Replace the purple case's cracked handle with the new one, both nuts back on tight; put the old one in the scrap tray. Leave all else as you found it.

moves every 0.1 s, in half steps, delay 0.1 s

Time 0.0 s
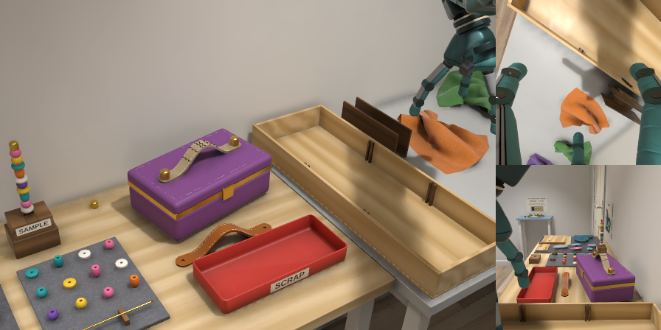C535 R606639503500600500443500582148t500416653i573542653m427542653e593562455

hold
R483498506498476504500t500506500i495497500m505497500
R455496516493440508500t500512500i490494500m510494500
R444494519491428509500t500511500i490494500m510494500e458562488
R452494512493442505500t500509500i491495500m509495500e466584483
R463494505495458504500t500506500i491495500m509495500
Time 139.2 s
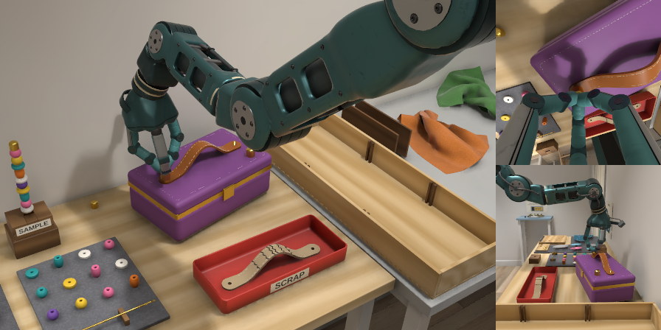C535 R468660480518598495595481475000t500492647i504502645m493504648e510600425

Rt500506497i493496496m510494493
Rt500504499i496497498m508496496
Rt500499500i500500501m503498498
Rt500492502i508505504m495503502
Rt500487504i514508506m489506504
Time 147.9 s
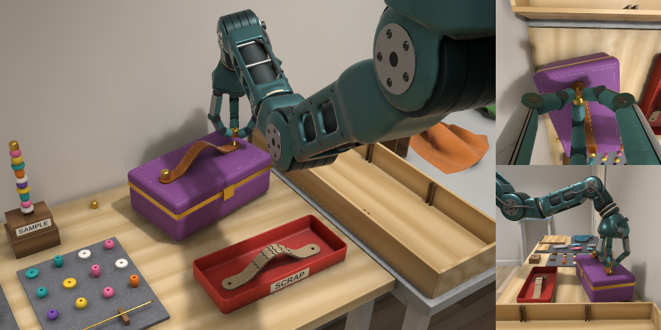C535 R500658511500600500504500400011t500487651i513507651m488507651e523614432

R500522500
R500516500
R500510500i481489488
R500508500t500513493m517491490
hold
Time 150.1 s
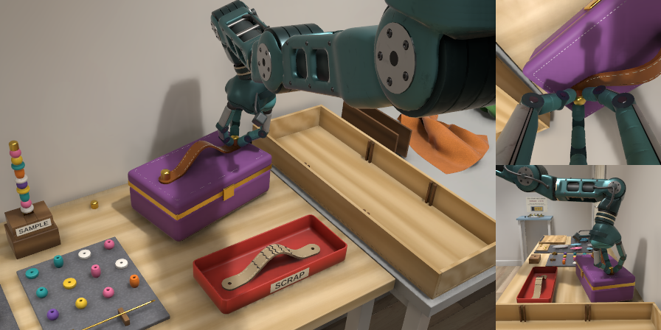C535 R501662510478596516414474544012t500488651i513508652m487508652e519591448

R496496498500618509500t500511495i482490489m517491490
R497496501498618508500m518491489
R497496501496618507500
R496496503496618507500i481490488m517491489
R498498504496620507500t500510495i482491489m516492490
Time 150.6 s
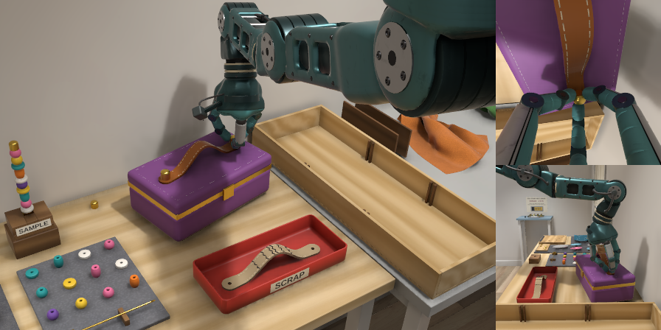C535 R500662510500596528508472596012t500487651i514508652m487507652e521588449

R498498504497620505500i483491490m516493491
R499498506495620504500t500509495i483491489m515493491
R500498504495612504500t500509496i483491490m515493492
R501498503496572503500i483492490m514494492
R504498502500528500500i483491489m515493491
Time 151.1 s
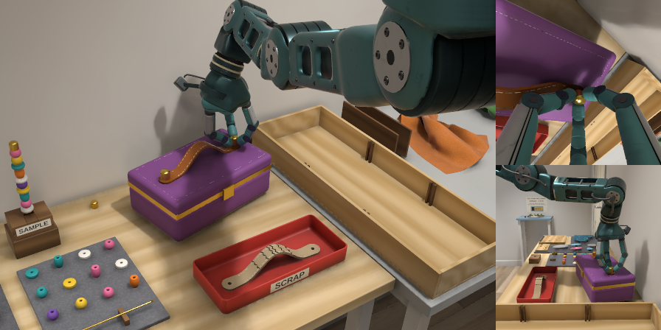C535 R500662510518597513587478545012t500487651i514508652m487507651e523592448

Ri483491490m515494492
Ri484492490m514494492
Rt500507497i488494493m510496495
R504494502503496499500t500502499i496498498m504498498
R504488500503486499500t500499500i501500500m499500500
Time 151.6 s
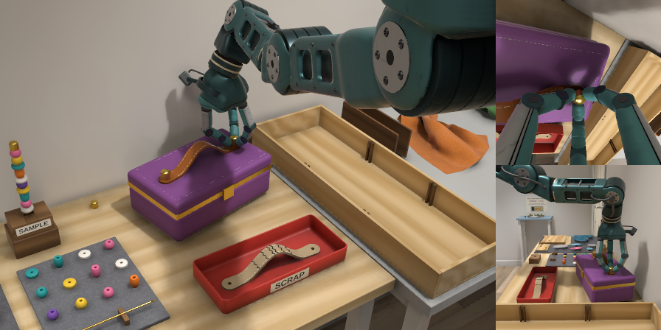C535 R500662510519597512589478540013t500487651i514508652m487507651e523593448

R504488500504450497500t500499500
R505494498505410496500t500500499i502501500m498501500
R505500496505390496500t500500499i503502500m497502500
R505502496505386496500t500497499i504503500m496503500
R504502497506386494500t500495500m496502501
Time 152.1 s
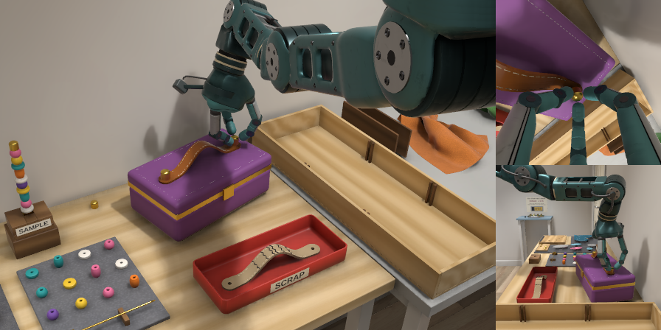C535 R500660511511597524555474579018t500483652i515509652m486508651e522591448

R504504497504384493500t500495500m497502501
R502504496502384492500
R500500500502386492500t500499500i501501500
R500500500502386492500m499501500
R502500501500386491500
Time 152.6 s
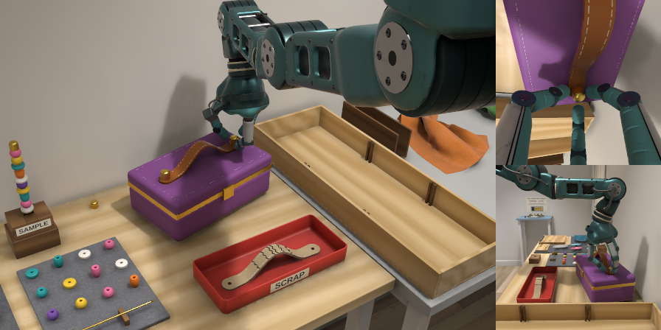C535 R501661511488596527460470587027t500477652i519511652m482511652e520590448

R502502501499386493500
R501500503499386493500
R500500504499384493500
R498500504498384492500
R498500504497384494500
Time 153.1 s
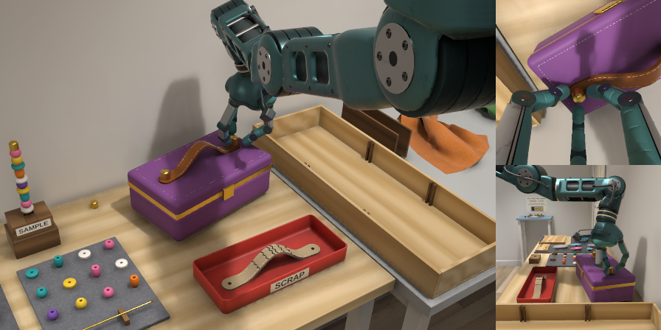C535 R501661511476597507404475511028t500477652i519511652m481511652e519592447

R498502504497386496500
R498502504496386498500
R497500501496386498500
R497502501499384497500
R497504501501394498500
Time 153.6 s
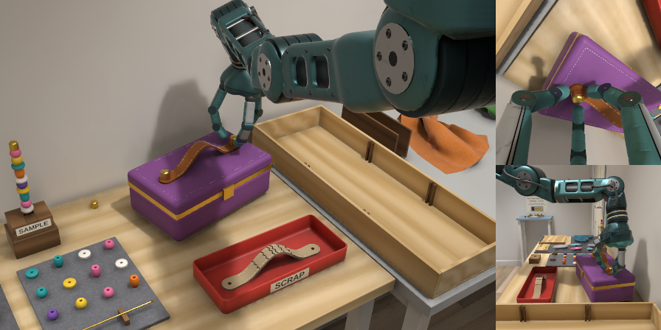C535 R500661511486597482440477423028t500477652i519511652m481511652e519595446

R499502502502432501500
R502502501502472501500
hold
R500500500
Rt500501500i498499500m502499500
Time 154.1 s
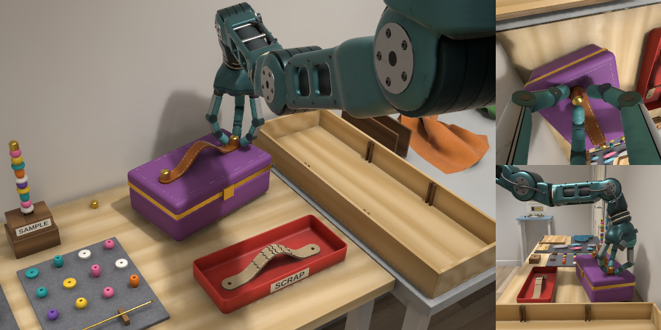C535 R501662511497598478486478403028t500477652i519511652m481511652e521598444

R500498500500504500500t500504500i496498500m504498500
R500498500500506500500
Rt500504500i496498500m504498500
R501500498500504500500t500504500i497498500m503498500
R501500498500506500500t500501500i499500500m501500500
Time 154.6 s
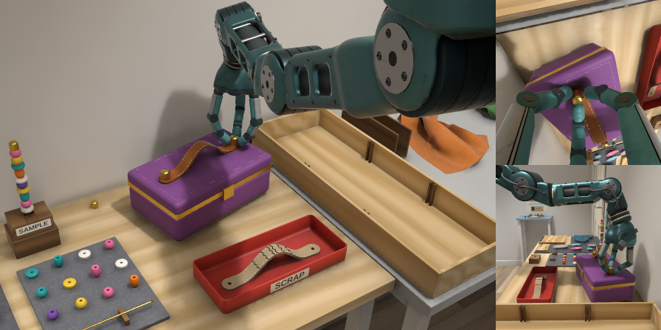C535 R501662511496598478483478404018t500483652i515508652m485509653e521598444

R500500500498516499500t500506497i491495495m510494495
R501500498498552499500t500512494i483490490m518490489
R504500497500590500500t500508496i489494494m512493493
R504500497502610501500t500510495i487493492m515491491
R504500497504614502500t500512493i485491490m518490488
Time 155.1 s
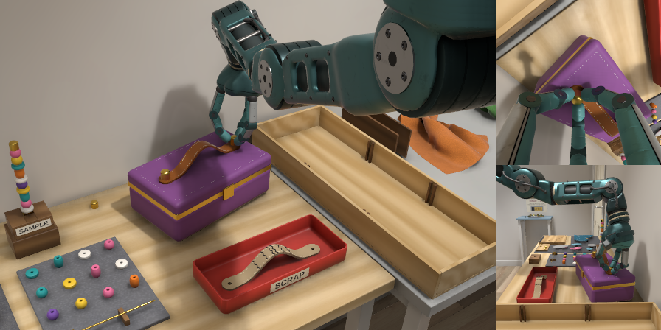C535 R500662511485597483435477427013t500485651i511507651m487508652e519595445

R504500497504614502500t500514492i482490488m521488486
R502498496503614504500t500517491i479488485m524486483
R502498496503614504500t500520488i475485480m528483478
R502498496502614505500t500522487i473484479m530482476
R502498496502614505500m529483476
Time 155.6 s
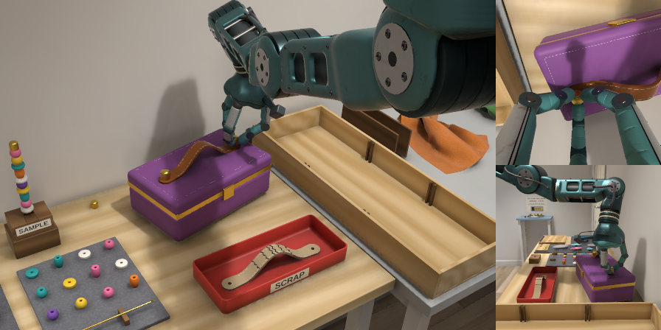C535 R500662511476597508404475516011t500485650i511506650m488507651e519592447

R502500496501614507500m529483477
R502498496501614507500i474485480
R501498498498612508500
R501500498497614510500t500521487m528483478
R499500497497614510500
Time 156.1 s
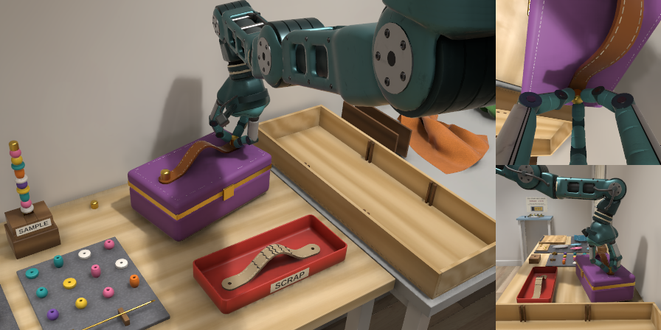C535 R500662511488596526454471584010t500485650i511506650m488507651e519589448

R499500497496614507500i475485481m527484479
R498500499495614509500
R497500501495616509500
R499500502495614509500
R499500502494614506500
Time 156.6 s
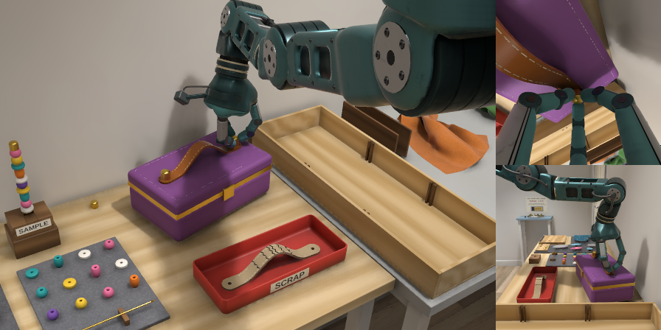C535 R500662511513596523557474578010t500485650i511506650m488507651e522591448

R499500502494608506500
R497500501497570505500
R498500499500528504500
hold
hold
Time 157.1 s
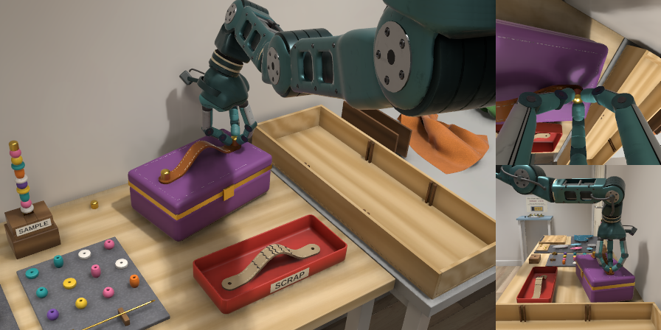C535 R500662511520597512589477540010t500486650i511506650m489507651e523593448

R500496500500496500500t500516491i480488487m520487486
R500492500502486501500t500506497i493496496m507495496
R501492498504450500500t500499500i501500500m499500500
R501494498505410498500t500499500m499501500
R502496496506390497500t500499500i502501500m498501500
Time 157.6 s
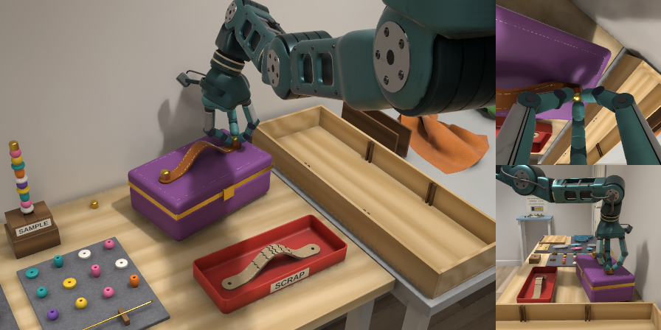C535 R500661510515597520570475566012t500484651i511507650m488507651e522593448

R504500497505386496500t500498500i503502500m497501500
R504504497503384495500
R502502501504384493500
R501502498504386493500t500499499
R501500498502386492500t500499500i502501501m498501501
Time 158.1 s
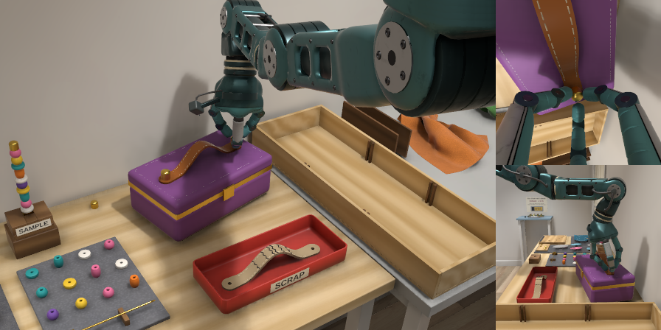C535 R501661511493596529479470593018t500481651i514508650m486508651e521591448

R500500500502386492500
R501500503500386491500t500499501i503502501m497502501
R501502503499386493500t500498501i503502501m497502501
R500500504499386493500t500498501
R501502503499384493500i502501501
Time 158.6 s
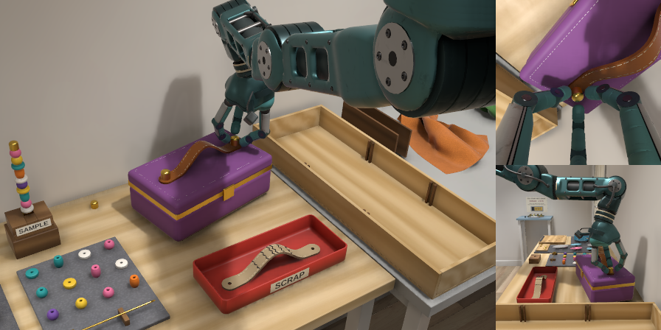C535 R501661511477596514412473539024t500479652i517510651m482510652e519591448

R499500502498384492500t500499501m499501500
R499500502497384494500
R498500504497386496500
R498502504496386498500
R496502503496386498500
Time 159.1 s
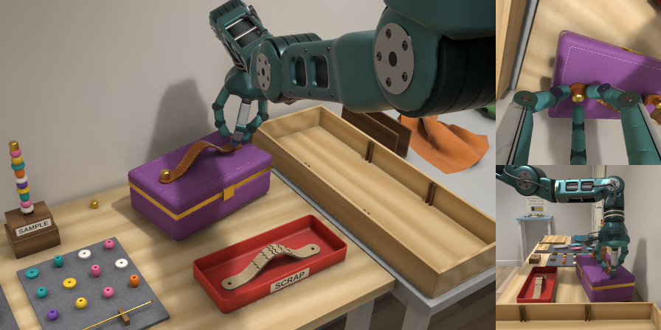C535 R501661511480597488420477445027t500478653i519511652m481511652e519594446

R496502503498384499500
R497504501501392498500
R499504502503432499500
R500502500502474501500
hold
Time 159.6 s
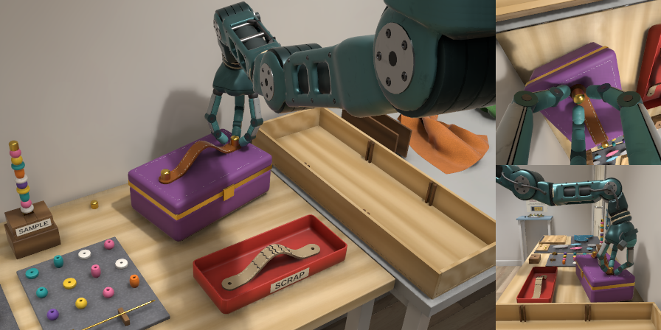C535 R500662511497597478486478404027t500478653i519511652m481511652e520598444

hold
R502498501500502500500t500503500i498499500m502499500
R500498500500504500500t500505500i496498500m504498500
R500500500500504500500t500505500
R501500498500504500500t500504500i496498500m504498500
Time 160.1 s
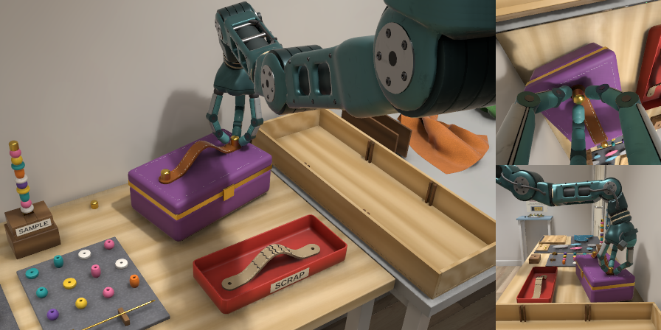C535 R500662511496597478484478404020t500482653i516509652m484509652e521598444

R500500500500508500500t500504498i496498498m504498498
R500500500500518500500t500512495i486492493m513492493
R501500498500552500500t500514493i483490490m516491490
R502498496500588500500t500512494i484491491m515492492
R502498496500608500500
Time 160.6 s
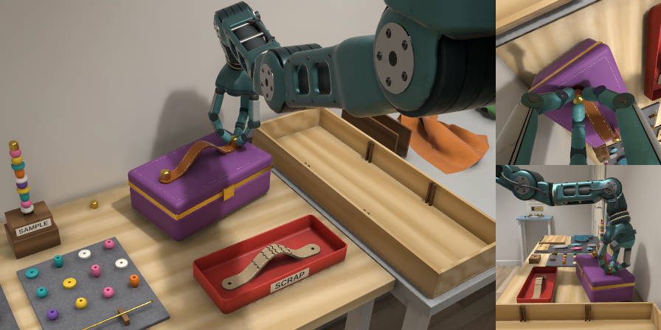C535 R501662511490597480460477411013t500486652i513507651m487507651e520597444

R502498496502614501500t500513493i484491490m515491491
R500498496504614502500t500514492i483490489m517490490
R500498496504614505500
R500498496504614505500t500514493
R498498495502614505500i483490490m516491491
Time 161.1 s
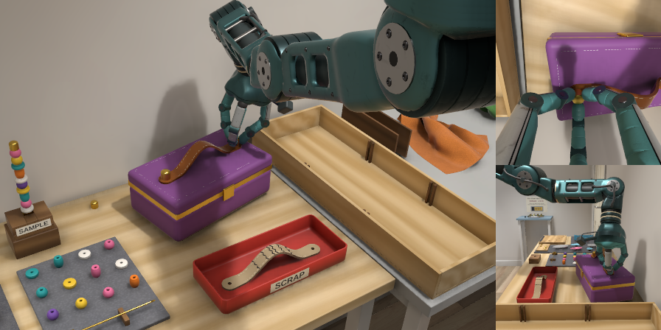C535 R501662511476597503403476496012t500486652i513507651m488507651e519594446

R497498496502614505500
R497498496501612507500
R496498498501612507500t500513494i485491491m515492491
R496498498500614509500t500512494m514492491
R496498500498614508500t500511494i486492492m513492492
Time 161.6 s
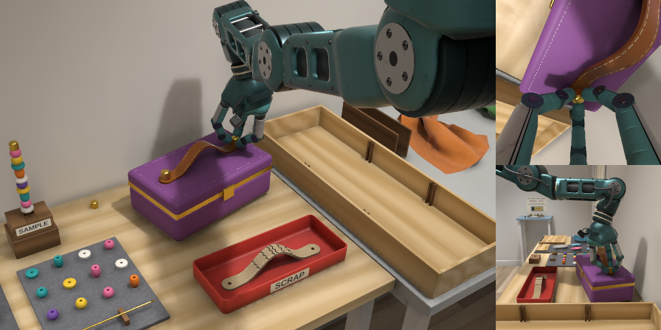C535 R501662510484596524438472573012t500486652i513507651m488507651e519591448

R496500500497614510500i487492493m512493493
R495500502498614508500t500510495i488493493
R496500503496614507500
R496500503496614507500
R496500503494614506500
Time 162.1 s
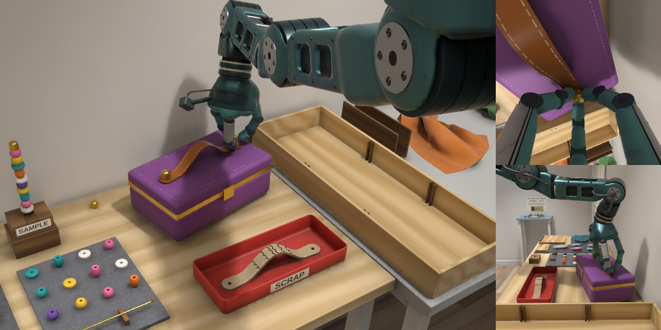C535 R500662510506596527532473591012t500485652i512507651m488507651e521589449

R498500504494612506500
R498500504495606504500
R499500502496570503500
hold
R500500500t500507497i493495496m507496496
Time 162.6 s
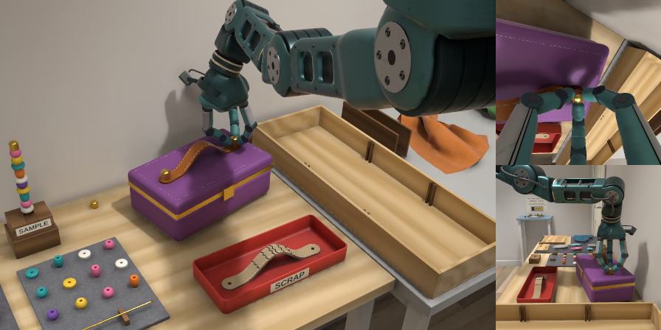C535 R500662511519597512589477540012t500485652i512507651m488507651e523592448

Ri493495496
Rt500506497i495496497m505497497
R500496500500496500500t500502499i498499499m502499499
R500490500500486500500t500499500i500500499m500500501
R501490498503450499500i501500500m499500500
R504496497506412497500t500498500i502501500m499501500
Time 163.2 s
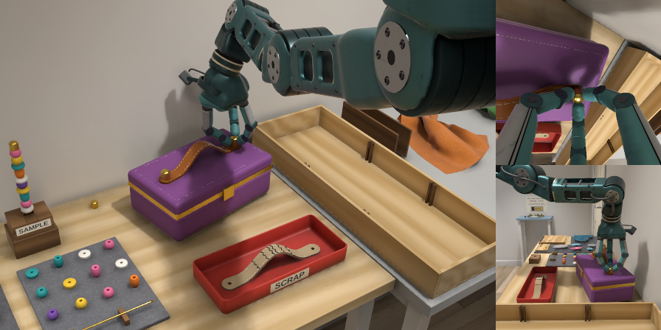C535 R500661511518597514586477547014t500484652i513507651m487508652e523592448

R505500496506390497500t500498499i503502500m498501499
R505500496505384496500t500496500i504502501m497502500
R504502497504384493500t500497500i503501500
R503504499504386493500m498501500
R501502498502386492500t500499500i502501501m498501501
